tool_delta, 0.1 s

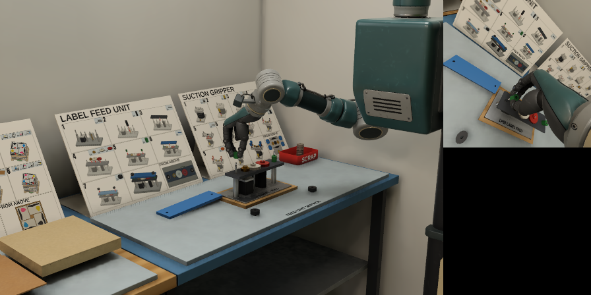R 39 441 1593, 0 100 0, -72 0 69, 7, tips 15 33 124, 24 55 125, 6 54 126, -10 43 56, -22 42 51. Base. Camera 597, 0 26 97, 100 0 0

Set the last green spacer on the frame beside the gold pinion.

R499501503499500500493t500511497i499496499m500494497r500499501l501499501 B500500500
